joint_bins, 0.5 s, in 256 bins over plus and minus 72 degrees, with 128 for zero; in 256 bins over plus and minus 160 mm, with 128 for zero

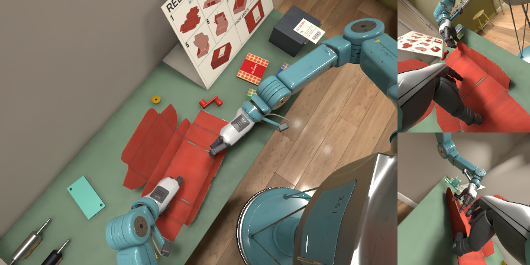R joints 50 59 -64 123 65 -22 -10, 444 -91 32, 24 40 -88, 38 80 46, 30, tips 16 16 107, 16 78 107, 6 44 74. L joints 67 30 -59 86 88 -74 -51, 518 84 13, 1 -1 -100, 7 100 -1, 66, tips 15 9 123, 15 -100 125, 6 -44 74. Torso joints 223. Base. Camera 417 109 770, 13 -29 -95, -91 -42 0

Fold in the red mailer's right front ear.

133 110 139 95 215 97 36 79 128 128 128 128 128 128 128 128 128 128 128 128 128 128 128 128 136 128 128 128 128 128 128 128 128 128 128 128 128 128
